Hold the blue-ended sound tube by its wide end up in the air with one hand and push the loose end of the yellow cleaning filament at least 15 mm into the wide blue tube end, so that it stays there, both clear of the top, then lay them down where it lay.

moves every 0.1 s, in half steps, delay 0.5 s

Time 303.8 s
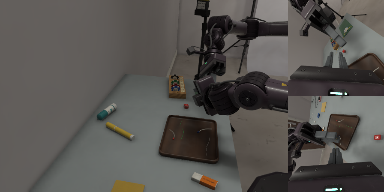C526 R555591437485564425476572566001e619556541 L544590438490537592541586470018e623556339

hold
L504498502500500500496
Le498512504
L504496502
hold
L502498502500500500496
hold
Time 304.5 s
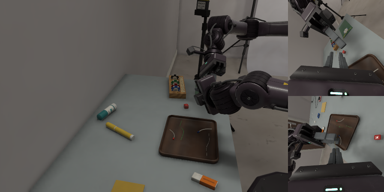C526 R555591437485564425476572566001e619556541 L545590438490537592541586470018e624556338

L502498502500500500497
hold
L502498502500500500497
hold
hold
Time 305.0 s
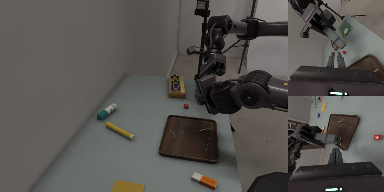C526 R555591437485564425476572566001e619556541 L546589438490537592541586471010e624557338

hold
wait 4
L504498502500500500513
hold
hold
hold
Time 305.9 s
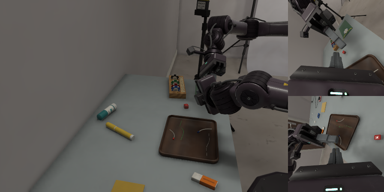C526 R555591437485564425476572566001e619556541 L546589438490536593542586471000e624557339

hold
hold
hold
hold
hold
L500498500
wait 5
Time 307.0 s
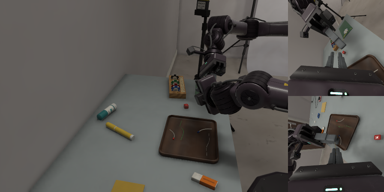C526 R555591437485564425476571566001e619556541 L546589438490536593542586471013e624557339

hold
L502496502
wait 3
L502498502500500500497
hold
hold
L502498502500500502497
L502498502500500502497
hold
L504500502498500500497
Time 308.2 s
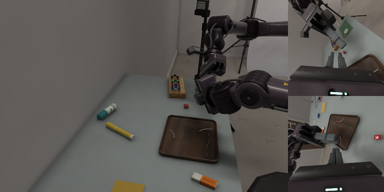C526 R555591437485564425476571566001e619556541 L545589438490536593542586471013e624557339

hold
L502498502500500500500
hold
hold
L502496502497506508500
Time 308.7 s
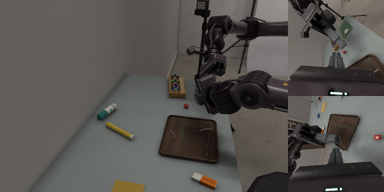C526 R555591437485564425476571566001e619556541 L545589438490536593541586471000e624557339

L502496502494512517500
L500496502492516521500
L502498504493516525500
L502496502493516525500
L502496502493518525500
L502496504491518525500
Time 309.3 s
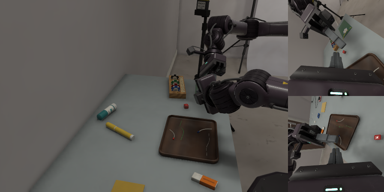C526 R555591437485564425476571566001e619556541 L545589438492539592532588466000e623557339

L502496504491518525500
L502496504493518523500
L502496504493516523500
L502498502491516525500
L504496502491518525500
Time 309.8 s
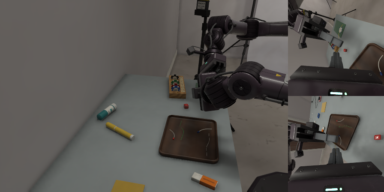C526 R555591437485564425476571566001e619556541 L545589438497543590507590457000e619555342

L504496503493518525500
L502496504493516525500
L504496503491516523500
L504494503491518523500e486480514
L504496503493518525500
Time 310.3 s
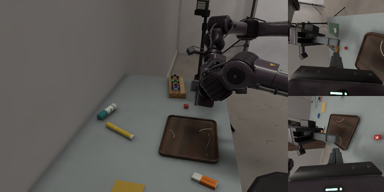C526 R555591437485564425476571566001e619556541 L545588439501550587478585452000e616552344

L504496503493518525500
L504498503491516525500
L504498503491516525500
L504496503493516523500
L504496503494514521500
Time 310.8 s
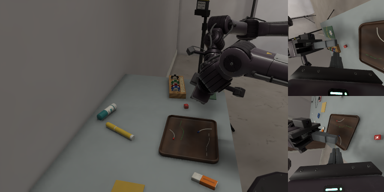C526 R555591437485564425476572566001e619556541 L545587439503556583451573452000e613548346

L504498502494512517500
L504498502495510513500
hold
L504498502498502502500
hold
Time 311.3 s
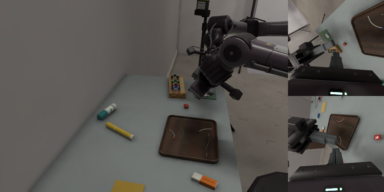C526 R555591437485564425476572566001e619556541 L546587440502562578429556457000e613545347

hold
L502498502503494492500
L500498502506488483500
L500500500506486479500
L500500500506484479500
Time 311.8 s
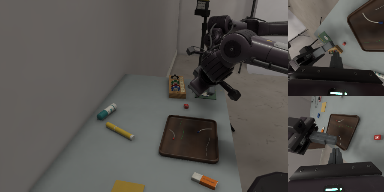C526 R555591437485564425476571566001e619556541 L546587440502564576424550459000e612544347

L500498502508484479500
L502498500507484477500
L502500500507484477500
L500500500507484477500e502506500
L502500500508484479500
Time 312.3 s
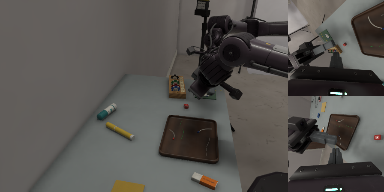C526 R555591437485564425476572566001e619556541 L546587440503561579437562454000e612546347

L502496500506486481500
L502498500504488485500
L502500502505492489500
L502500502503496494500
hold
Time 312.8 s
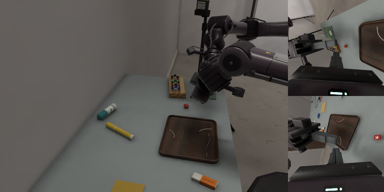C526 R555591437485564425476572566001e619556541 L545587439503554584460577451000e614549345

hold
hold
L502496502498500500518
hold
L502498502
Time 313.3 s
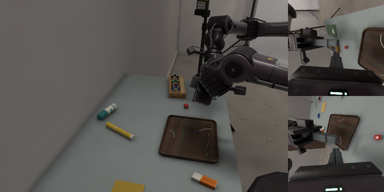C526 R555591437485564425476572566001e619556541 L545588439502551586470582452000e615550345

hold
hold
hold
hold
hold
hold
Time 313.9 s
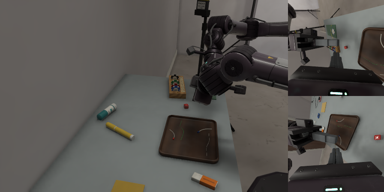C526 R555591437485564425476572566001e619556541 L545587439502552585470582451007e615550345

hold
L496500500497498492500
L488502501492494485500
L482502502489494477500
L480504502487492473500
L482502502487494477500
L490500501490496485500
L496498500
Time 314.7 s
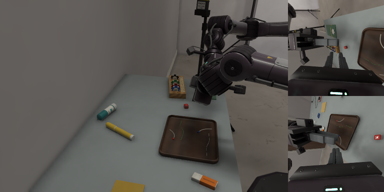C526 R555591437485564425476571566001e619556541 L544588439503553585474582449018e612549347

hold
L504498502500500500500
hold
hold
L504498503504506502500
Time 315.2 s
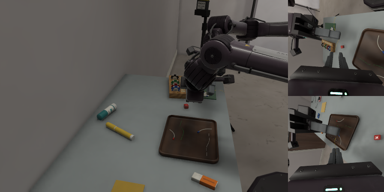C526 R555591437485564425476572566001e619556541 L539589439510560579493580440018e605546355

L507496505508514503500
L509494507512520503500
L513494508516524502500
L513496508519526504500
L513496507517526504500
L515494504517526504500
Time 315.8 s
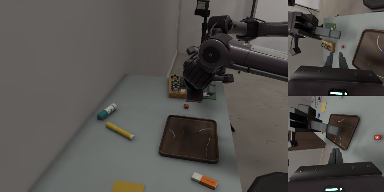C526 R555591437485564425476571566001e619556541 L540589439512558580490581442018e604546357

L514494502515524504500
L514496500508514503500
L512498499
L514500496
L512500499
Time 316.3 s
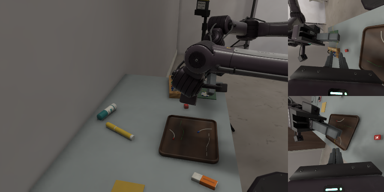C526 R555591437485564425476571566001e619556541 L542588441530546583476588460018e598541367

L510500501
hold
L506498501
hold
hold
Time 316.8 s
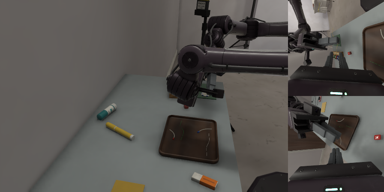C526 R555591437485564425476571566001e619556541 L544587440536542583471590467018e598540368

hold
L504500502500500500497
hold
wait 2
L504498503500500500497
hold
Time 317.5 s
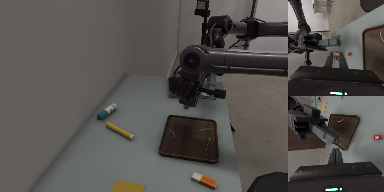C526 R555591437485564425476572566001e619556541 L545588440536542583472590467018e598540367

L504498502500500500497
hold
L504498502500500500497
hold
L504498503500500500497
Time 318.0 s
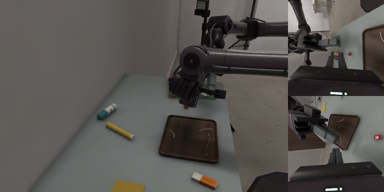C526 R555591437485564425476571566001e619556541 L545588440537542583472590467013e598540367

hold
hold
hold
hold
hold
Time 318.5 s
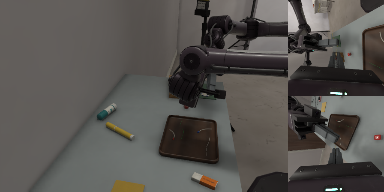C526 R555591437485564425476571566001e619556541 L545588440537542583472590467000e598540367

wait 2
R502498500498508502500 L504500503502490498500
R502498498497518504500 L505500505504482498500
R503500496495522505500 L506498501505478495500
R503498496493524505500 L504496503505476495500e536550451
R502498498493526505500 L502498504505474495500
R500498498493526507500 L502496504507474495500
R500500498493526507500 L502498502507474495500
R500498498493526505500 L502498500507474495500
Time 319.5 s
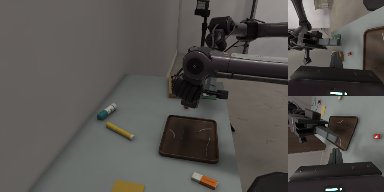C526 R555591436477562425481572566001e621560544 L545588440530540587476591467000e602549359

R500498498495524505500 L504498500507474495500
R500498498495522505500 L504498502505476495500
R502500498495518505500 L502498502504482498500
R502500500497514504500 L502498502504488498500
L502498502502492498500
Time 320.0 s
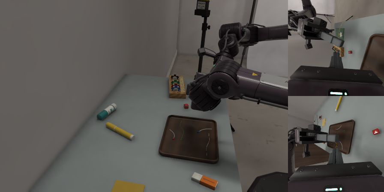C526 R554591435456556430493576565001e624566547 L545588441509533594489594468000e615561346

hold
hold
hold
hold
hold
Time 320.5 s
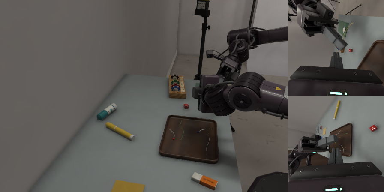C526 R554591434442551436501579562001e625569547 L546588441494529595498596471000e622564341

L502498500
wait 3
R500496500496506500500 L502498502504496500500
R500496498492512501500 L502498502508490499500
R500498496490514503500 L504498500510486499500
R500496496488514503500 L502496498512484499500
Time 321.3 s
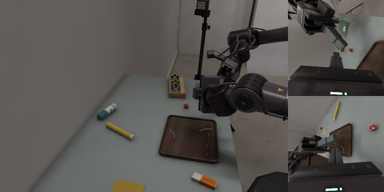C526 R554591434442551436501578562001e625569547 L545588440493529595499596471000e622564341

R500496498490512501500 L502498500510488499500
R500498502494510501500 L502500500506492499500
L502498502504494500500
hold
hold
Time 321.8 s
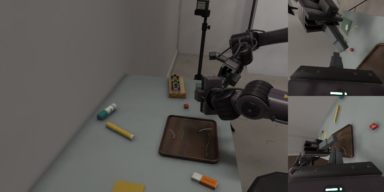C526 R553591433435546439506583556001e626572546 L545587440484522596502597478000e627565338

hold
R502498502502496500500 L502498502498504500500
R504498502504492500500 L502498502494508501500
R504500503508490499500 L502500502490512503500
R505500505510486499500 L504500503490514503500
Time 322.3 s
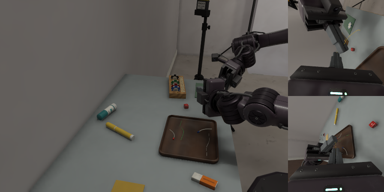C526 R553591433433544441508584553001e626574546 L545587440480519596504598481000e630565337

R505500505510486499500 L502498504490514501500
R505500505510486497500 L502498504490514501500
R505498505508484497500 L502498502490516503500
R505498505506480497500 L502498500493520505500
R505498505505476495500 L502498502495522505500
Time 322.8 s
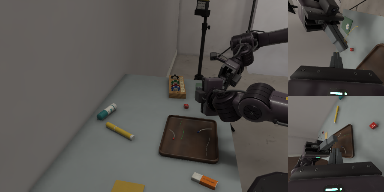C526 R554591434438548438504581558001e625571547 L545588440488524596501597476000e626565339

R505498505505476493500 L502498502495524505500
R505498505505476495500 L502498500493524505500
R505498505505478495500 L502498500495522505500
R505496505503482496500 L502498502495518505500
R504496503502486498500 L504498502497514504500
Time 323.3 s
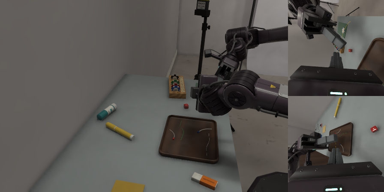C526 R554591435453555431495576564001e624567547 L545588440506532595492595469000e617563345

L504498500498508502500
R502498500502498500500
R502498500
hold
hold
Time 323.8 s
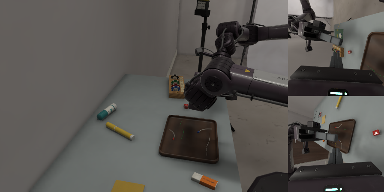C526 R555591436467559426486574565001e622563546 L545588440520536591483593467000e607556353

hold
L504498503
R502500502
hold
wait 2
L502498504500500500520
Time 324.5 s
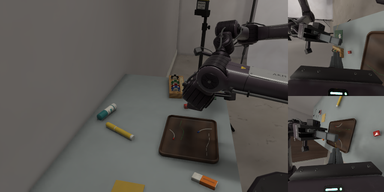C526 R555591436468560427486574566001e622562545 L545588440521536591482593467000e606555354

hold
L504498502
R502498502
hold
hold
hold
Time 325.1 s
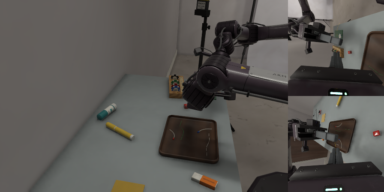C526 R555591436468560427486574566001e622562545 L545588440521536591482593467000e606555354

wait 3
L500498504
L497496504498500500500
L492496503490496499500
L488498503484490498500
R504498503502494500500 L490500501480488498500
R504498503504486498500 L490502499477488497500
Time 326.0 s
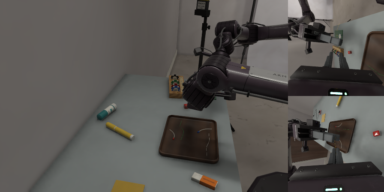C526 R555591436468560427486574566001e622562545 L545588440521536591482593467020e606555354

R502498504503480496500 L490504497477488497500
R503498506503478496500 L492504497480490498500
R503498506503482496500 L496502497484492498500
R503496506504488498500 L500502498488494499500
R504496503502494500500 L502500498494496499500
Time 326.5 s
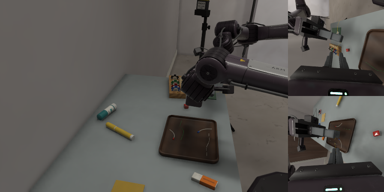C526 R555591436470561426484573566001e621561544 L541588440515547587487588454020e605552356

hold
hold
hold
R502496500496500500500 L506496503507502495500e497498508
R502492500490500501500 L508494503517502488500
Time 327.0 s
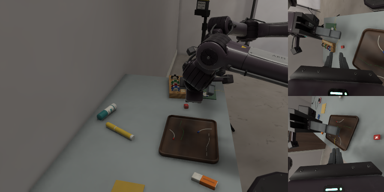C526 R555591437484564425476572566001e619557541 L539589439510560579493580440020e604549356

R502490500484500504500 L508492503524502483500
R502490500482500504500 L510490503530504478500
R502488500482500504500 L510488503531504476500
R502486500480500504500 L512488503532502478500
R502488500480500504500 L512486503532500478500
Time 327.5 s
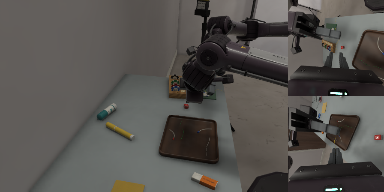C526 R555590437484561423476574563001e620558542 L540588439513555583497584445020e604550357

R504488498480500504500 L512486503529500476500
R502486498480500504500 L512486503522502481500
R502488500480500504500 L512486503511500489500
R502488500482498504500 L510486503498500496500
R502488500484500504500 L510488503490500501500e503484492
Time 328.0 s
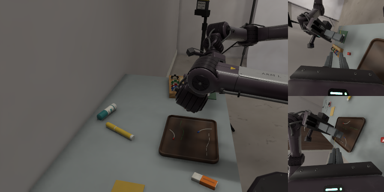C526 R555588436482546413473583549001e624566546 L542586439523524594515595472020e603556359

R502490500486500502500 L510488503488500503500e503482490
R504494500490500501500 L508492501490500501500e502484496
R502494502 L504496502494500501500
L504498503
hold
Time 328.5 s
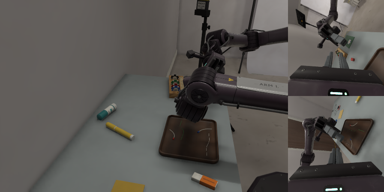C526 R554584436481530407469589535001e627572548 L543582439525516595524595478020e604558358

L504498502
hold
hold
hold
R504498500
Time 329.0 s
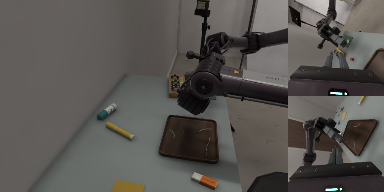C526 R555584436481526405469590531001e628574548 L544582439525520595523594474020e604556357

hold
hold
R502498502
hold
hold
L504494503
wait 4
L504498502500500500497
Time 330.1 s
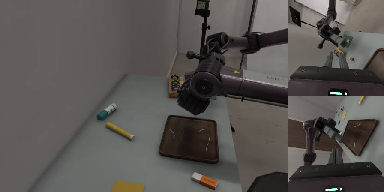C526 R555584435481526405469590531001e628574548 L544581439525520595523594474020e604556357

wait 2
L502498504500500500497
hold
L504498502500500500497
hold
L504498502500500500497
hold
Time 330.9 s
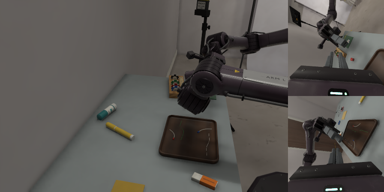C526 R555584435481526405469590531001e628574548 L544581439525520595523594474015e604556357

L504498503500500502497
hold
hold
hold
hold
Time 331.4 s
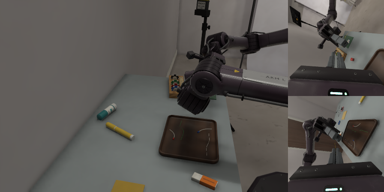C526 R555584435481526405469590531001e628574548 L544581439525520595523594474008e604556357

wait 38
L504498502499502510500
L502496502498504520500
L502496502499504526500
L502498502500504530500
L502498502500504532500
L504496503500504532500
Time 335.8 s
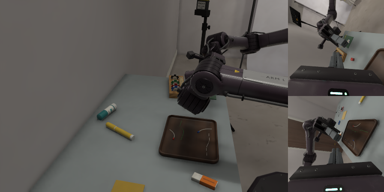C526 R555584435481526405469590531001e628574548 L544581439525521594520594474000e604556357

L502496502498504531500
L502496502498506531500
L502496504500506532500
L502498502500504530500
L504498500500504530500
